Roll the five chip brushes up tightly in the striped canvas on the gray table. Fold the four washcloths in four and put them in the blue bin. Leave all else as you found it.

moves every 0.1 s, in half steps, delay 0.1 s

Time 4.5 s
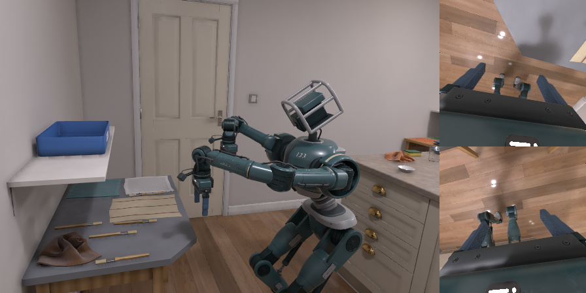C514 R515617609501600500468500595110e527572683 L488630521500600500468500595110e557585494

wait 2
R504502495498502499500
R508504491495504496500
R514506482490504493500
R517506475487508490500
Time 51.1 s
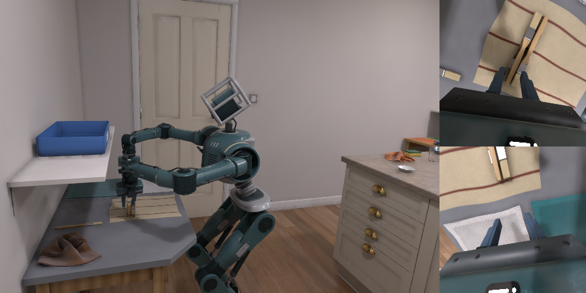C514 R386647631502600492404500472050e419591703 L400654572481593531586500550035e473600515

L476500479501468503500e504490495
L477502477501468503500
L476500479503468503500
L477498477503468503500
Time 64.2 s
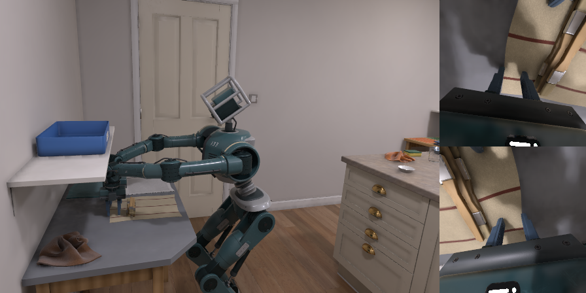C514 R378666599500600500404500471036e415600664 L385664567500600500596500529035e456599543

R500508500 L500508500
R500506500 L500506500
R500504500500500500497 L500504500500500500497
hold
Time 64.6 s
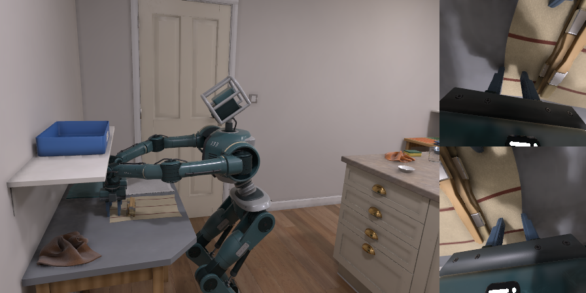C514 R378667599500600500404500471035e415601663 L385665567499600500596501529035e456600543

hold
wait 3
R502504501500500500496 L504504502501500498497
R504504502 L506504502501500498494
R504504502500500500495 L506504502
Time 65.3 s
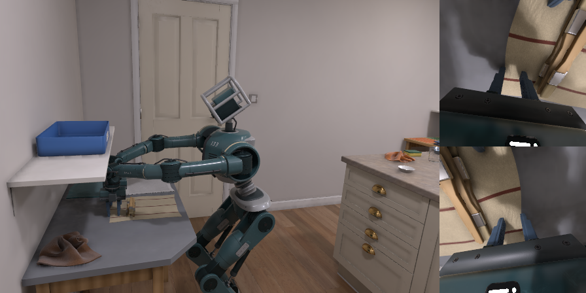C514 R378667599500600500404500471029e415601664 L385665567499600500596501529030e456600543

R506504502 L506504501500500500494
R506504502500500500495 L506504501
R506504502e497492501 L506504501501500498495
R504504502500500500496e498494504 L506504501
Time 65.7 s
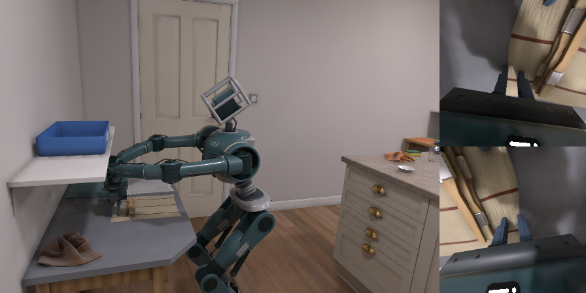C514 R379667599500600500404500471020e415601665 L386665567499600500596501529020e456600542

R506504502 L506504501500500500495e501494494
R505504504501500498495 L506504501
R506504502 L504506500498500499496
R506504502500500500496 L506504501
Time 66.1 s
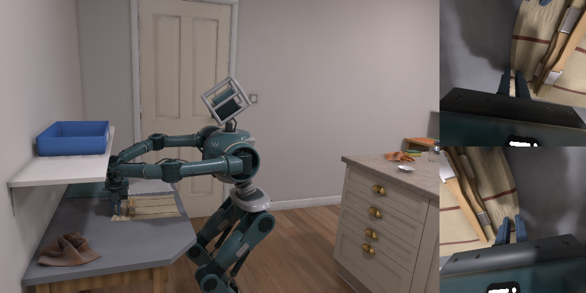C514 R380667600500600500404500471011e415599665 L387665568499600500596501528011e456599540

R505502504 L506504501501500498497
R503502503500502500497 L504504500501500498500
hold
hold
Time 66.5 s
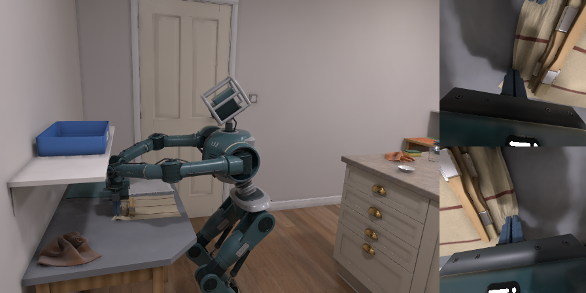C514 R381667600500600499404500471002e415599667 L388665568500600500596500528002e457599540

hold
L503504499500500500504
R500504500503500499504
hold
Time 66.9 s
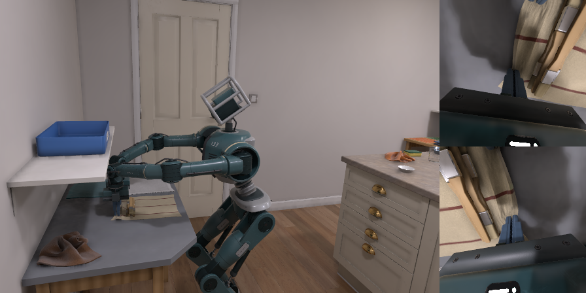C514 R381667600500600499404500472002e415599667 L389665568500600500596500528002e457599540

R500502500500500500500
L500504500
hold
hold
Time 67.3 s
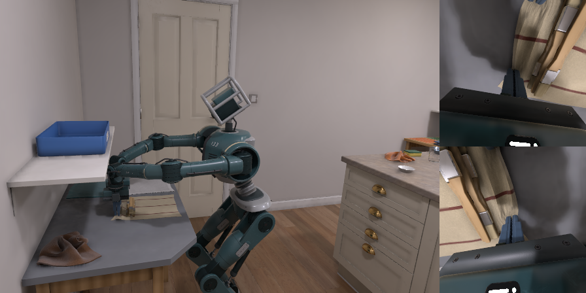C514 R381667600500600500404500472002e415599666 L389665568499600500596500528002e457599539

hold
R501496503499500508500 L501498498497500507500
R503490503496500514500 L503490499494500515500
R506484502495500517500 L504484500495500517500
R506482502495500517500 L504482500495500517500
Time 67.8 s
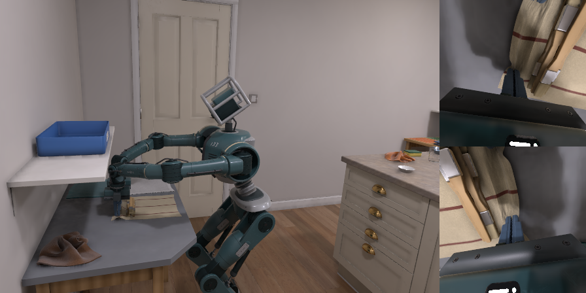C514 R381666600495600498404495472002e414598669 L389664568494600498596506528002e458598537

R506482502494500519500 L506484501495500517500
R510484502495500517500 L508484501495500517500
R511486505495500517500 L510484502494500519500
R510484502495500517500 L510484502494500519500e514478478
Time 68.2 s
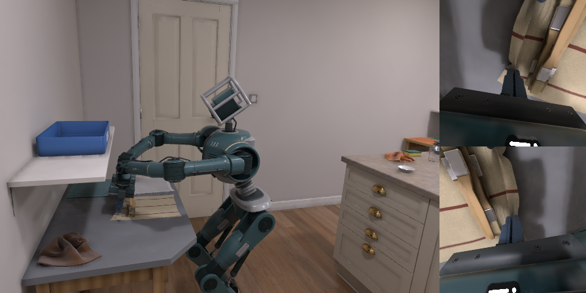C514 R383662601482598494406481472002e414595675 L390661568481598494594519528002e461594530

R512486503494500519500 L512488503495500517500e512480481
R516490504494500519500 L514490504494500519500e512482483
R515492506494500519500 L515492506494500519500
R515492506496500520500 L514490504494500519500
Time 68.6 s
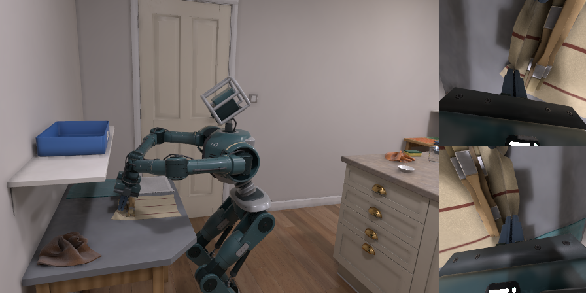C514 R385660601468594490410466473002e414593680 L393658569468594490590534527002e464590526

R513494505496500520500 L514494504494500519500
R516496504495500517500e501490507 L514496502494500519500
R515498506495502517500 L514496504494500519500
R513498505495502517500 L514496504495500517500
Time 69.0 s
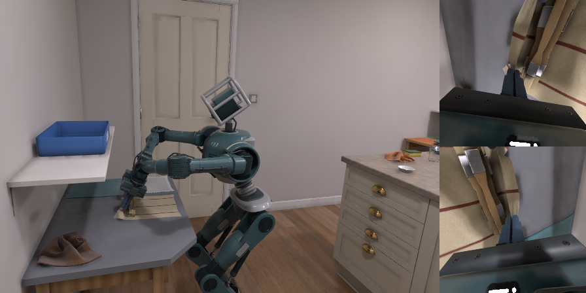C514 R389658602455588486416453475002e414591683 L396657570455588487585547525002e467588522

R511500505495500517500 L514500504496500516500
R511500505496500516500 L512500503496498516500
R511502505497500516500 L512502503494498515500
R512502503496500516500 L510502502494500515500
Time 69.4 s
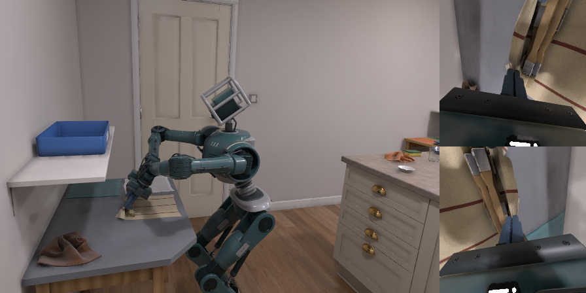C514 R391658603444581483422442477002e415591685 L399656571444581484578558523002e468588521

R510502502496500514500 L508502501496500516500
R507502503497500512500 L508502501496500514500
R507504503497500512500 L508504501495500511500e500498500
R506504502498502510500 L506502501496500509500
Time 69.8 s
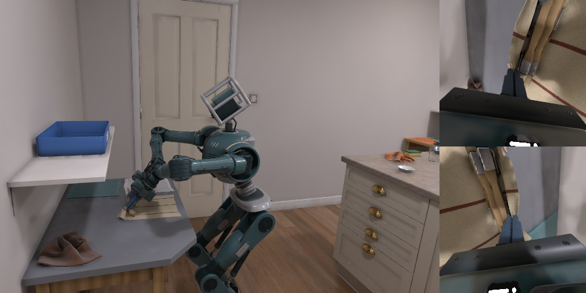C514 R393658604436574481429433479002e415593685 L401657572436574481571567521002e468590520

R504502502498502506500
L500500500499500502500
L500502500
hold
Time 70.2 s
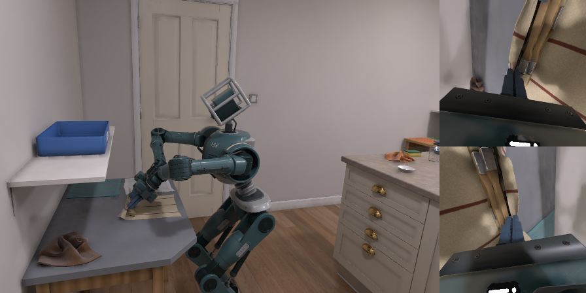C514 R394658604432571480432430480002e414595684 L402657572432571480568571520002e468589521

hold
hold
R496500500505500487510e500484500 L496500498504500486510e500498500
R494498499509500473511 L494498498507500473511
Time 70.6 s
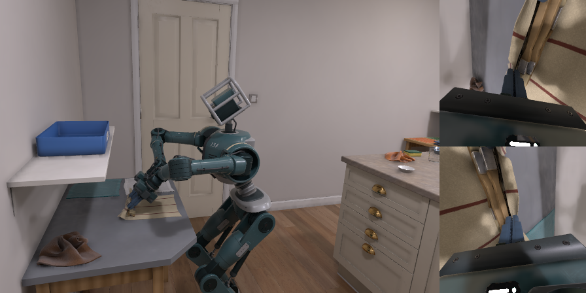C514 R394658604433571480432430480002e414595684 L402657572432571480568571520002e468590521

R493498497510500467500 L493498497510500467500
R494500498510498465509 L494502499510500465508e498484506
R494500498510498465500 L494500499510500465500
R494500498510500467510 L494502499510500465510
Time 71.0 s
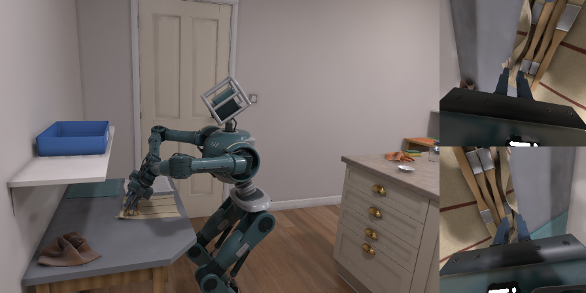C514 R393658604450585485418448476020e415591684 L400657571450585485582553524021e468587521

R497502497510500467500 L496502498510500465500
R498502499510500467514 L500504500510500465513
R500502500510500467500 L502502501510500467500
R502502501510500467517 L502502501510500467516
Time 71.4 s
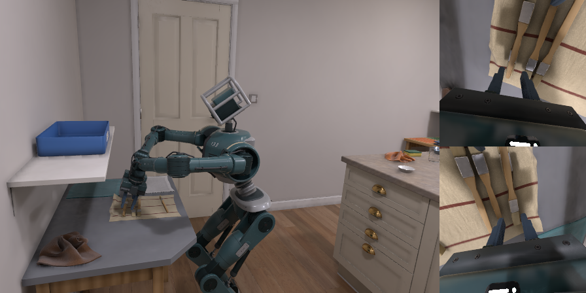C514 R392659603473596492408472473039e414591682 L399657571473596492592528527039e465588524

R502504501510500465500 L504504502510500467500
R504506502510500467517 L506506502509500469517
R504506500506500481500e501500483 L506506502506500481500
R506506501502500494516 L506506502503500493516
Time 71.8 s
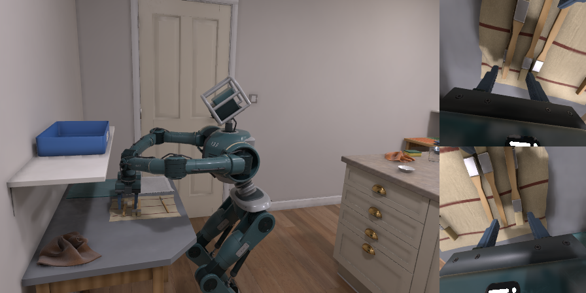C514 R392659604498600499404497472064e414593676 L400658571497600499596503528064e462591529

R506510502 L506512501e500496500
R506516502500500500505 L506516501500500500505e501500498
R502518501 L502518501
R500518500 L500516500
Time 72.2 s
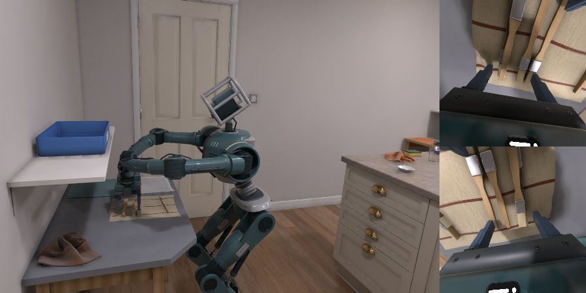C514 R394662604500600500404500472082e414593675 L401660572500600500596500528082e461592530

L498510499
hold
hold
hold
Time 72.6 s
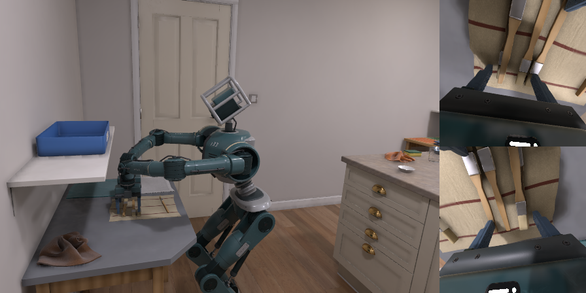C514 R394664604500600500404500472082e414595675 L401663572500600500596500528082e461593530

R496488498492502499494 L501488503507500503494
R495476496484504496500 L504478506514500504500
R493480491484504496494 L512482507516500504494
R490492487486504496494 L517494512514500504494
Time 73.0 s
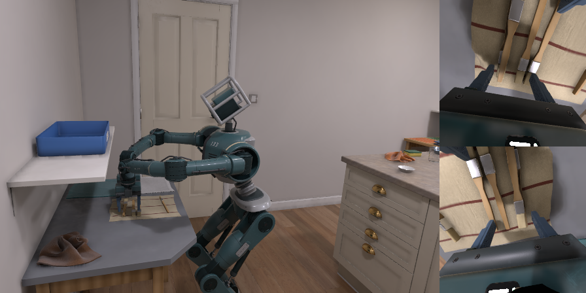C514 R393661603502600495404500473076e414594678 L402660572499600505596500528076e463593528

R489498485488504497500 L521500511512500503494
R490498487488504497494 L521500513512500503494
R491498485488502497500 L521500513514500504494
R490500487488502497494 L521502513512500503494
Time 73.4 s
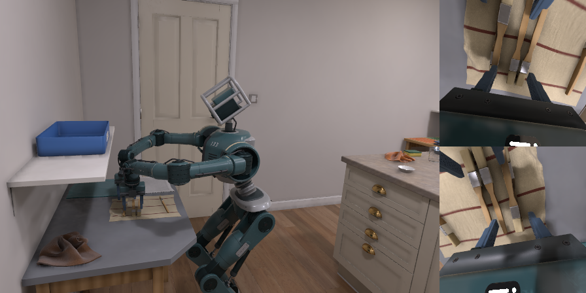C514 R391660600504599484403500476064e414596679 L406659575495599515596500528061e466594522

R493504491492502499500 L512506507506500502494
R499508497498502499494 L503512503502500501500
R501512498500500500500 L501516503
R501514498500500500494 L501516503
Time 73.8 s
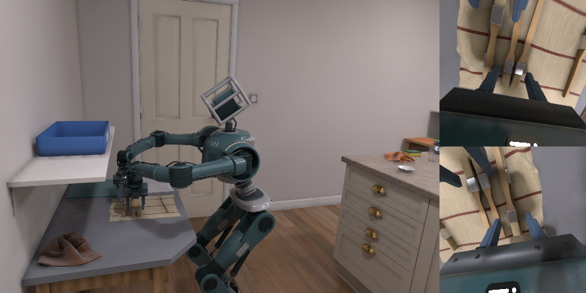C514 R390661599505598480403500477052e414598680 L408661577494598520596500528054e469596519

R500512500 L499516502
R500510500500500500494 L498516499e500498500
R500508500 L498510499e499496502
R500502500500500500494 L500502500
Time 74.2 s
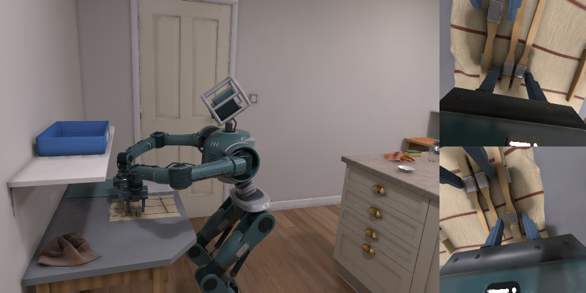C514 R390664598505598480403500477040e414599679 L408665577494598520596500528054e468597520

hold
R500500500500500500497
hold
hold
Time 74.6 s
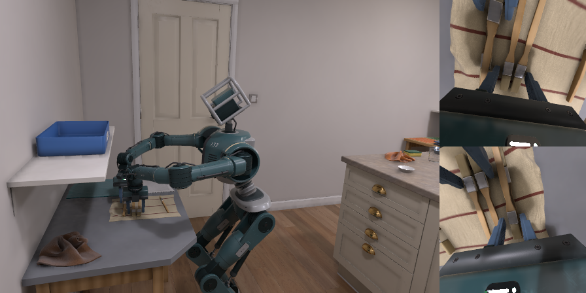C514 R390664598505598480403500477031e414600679 L408665577494598520596500528054e468597520

R500500500500500500497 L500500500500500500497
L498500499
hold
hold
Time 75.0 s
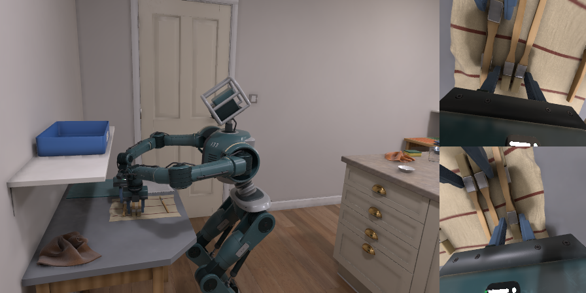C514 R390664598505598480403500477028e414600679 L408665577494598520596500528051e468597520

R500500500500500500497 L500500500500500500497
hold
R500500500500500500497 L500500500500500500497
hold
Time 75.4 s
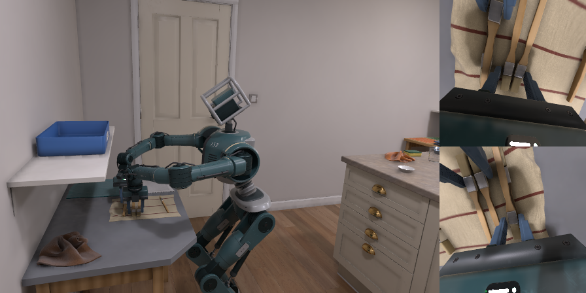C514 R390664598505598480403500477022e414600679 L408665577494598520596500528046e468597520

R500500500500500500497 L498500499500500500497
hold
R500500500500500500497 L499500502500500500497
hold
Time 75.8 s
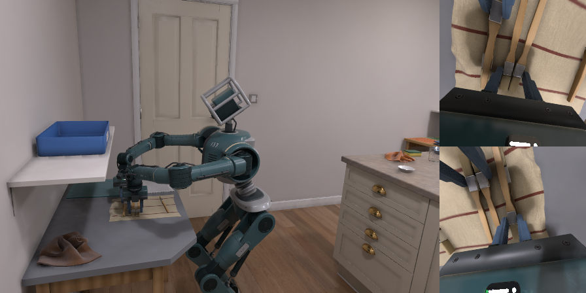C514 R390664598505598480403500477019e414600679 L408665577494598520596500528042e468597520

L500500500500500500497
hold
L500500500500500500497
L500500500
L500500500500500500496
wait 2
R500500500500500500495 L500500500500500500510
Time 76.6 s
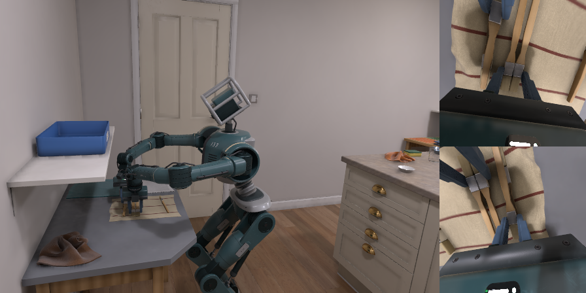C514 R390664598505598480403500477019e414600679 L408665577494598520596500528039e468597520

L500500500500500500508
hold
hold
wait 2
R500498500 L500492500
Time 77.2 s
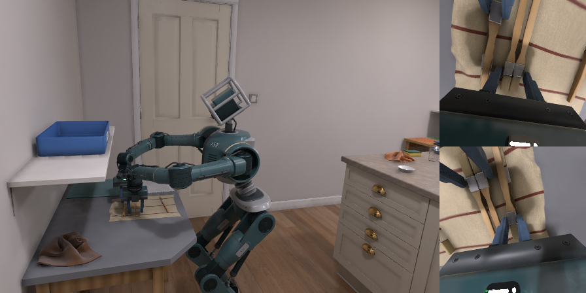C514 R390664598505598480403500477019e414600679 L408665577494598520596500528047e468597520

R500492500 L500476500
R500488500 L500464500
R500488500 L500460500
R506492501 L490468498500500500497
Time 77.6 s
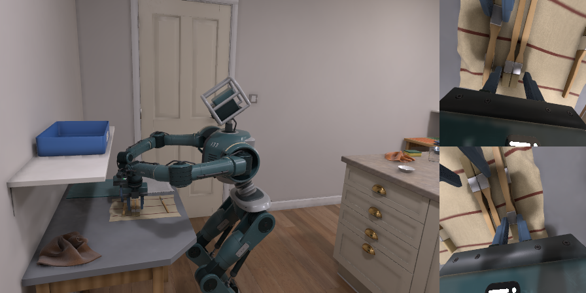C514 R390662598505598480403500477019e414599680 L408659577494598520596500528047e468595520

R517496505500496500500 L476484496
R525500508500494500500e501494513 L465498496500500500495
R527500509500496500500e501492518 L460502496500500500496
R529502508500496500500e501496513 L460502496500500500495
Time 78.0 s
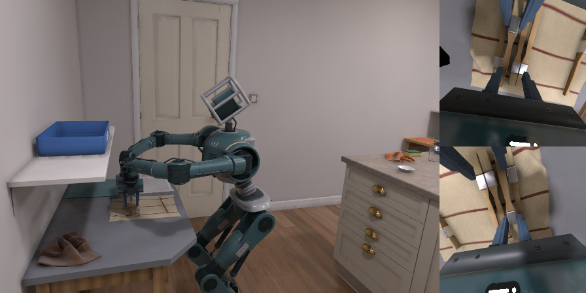C514 R394661600505598480403500475019e414598681 L402656576494598520596500528040e466593522

R529502508501494498500e502500516 L461502494
R521498507 L468500497
R511508505500498500500 L486510498
R502512501 L496512500
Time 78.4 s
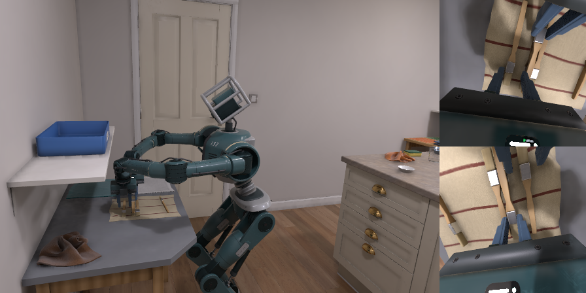C514 R399662601506598480404500472019e414597684 L395657575495598520596500528036e463595527

R500510500 L500514500
R500508500500500500510 L501512503
R501504498500500500509
L500500500
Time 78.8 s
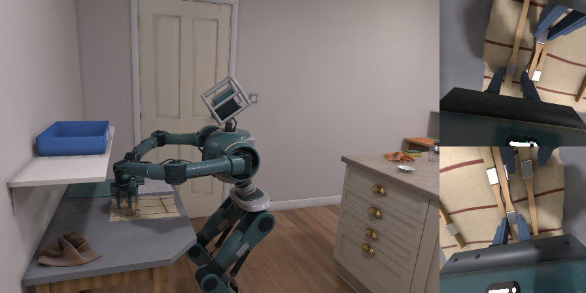C514 R399664601506598480404500472023e415598684 L395659575494598520596500528036e462596528

hold
hold
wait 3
R499488502 L497508501500500500497
R499478502500500500503 L496514500500500500496
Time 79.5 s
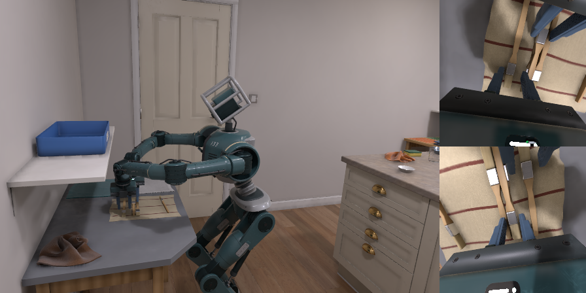C514 R399664601506598480404500472028e414599684 L395659575494598520596500528036e462596528

R498474504 L495518502
R505476504500500500504 L496516500
R533484510500496500500 L497512501
R564494518500492500505 L500506500
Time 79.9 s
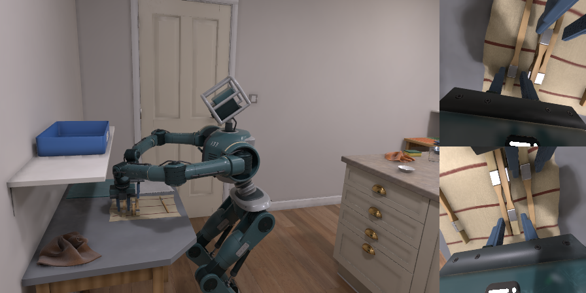C514 R399659601506598480404500472035e415596685 L394662575494598520596500528032e462598529

R579500523500492500500e504492532 L500504500
R582502522500492500505e505490524 L500504500
R583502520501490498500e504494521 L500504500
R582502522501490498505e504498521 L500504500
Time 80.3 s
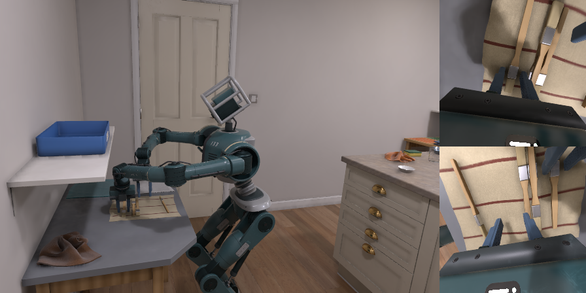C514 R415658605507598480406500466045e416595691 L394664575494598520596500528032e462599529

R581500524500492500500 L500504500
R578502522500492500500 L500506500500498500495
R551510513
R523520508 L500500500500500500495
